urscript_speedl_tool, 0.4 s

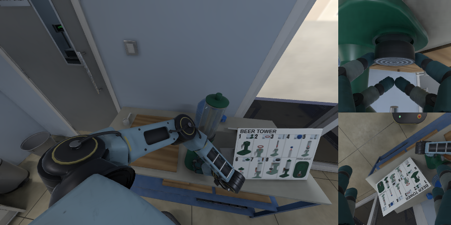R 349 93 23, 0 100 0, -75 0 66, 112, tips 19 -66 131, 19 66 131, -19 66 131, -19 -66 131. L 162 643 290, -41 64 65, -85 -1 -53, 47, tips 19 31 131, 19 -32 131, -19 -8 126, -19 8 125. Base. Head 41 42. Camera 706, 0 68 74, 100 0 0

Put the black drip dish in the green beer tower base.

speedl(in_tool([0.001, -0.001, 0.000, 0.00, 0.00, 0.00]), a=5) # right
rq_move(0) # right
set_thumb([0.000, 0.000, 0.000]) # right
set_index([0.000, 0.000, 0.000]) # right
set_middle([0.000, 0.000, 0.000]) # right
set_ring([0.000, 0.000, 0.000]) # right
speedl(in_tool([0.001, 0.000, 0.000, 0.00, 0.00, 0.00]), a=5) # left
rq_move(182) # left
set_thumb([0.000, 0.000, 0.000]) # left
set_index([0.000, 0.000, 0.000]) # left
set_middle([0.000, 0.000, 0.000]) # left
set_ring([0.000, 0.000, 0.000]) # left
set_base([0.000, 0.000, 0.000])
set_head([0.00, 0.00])
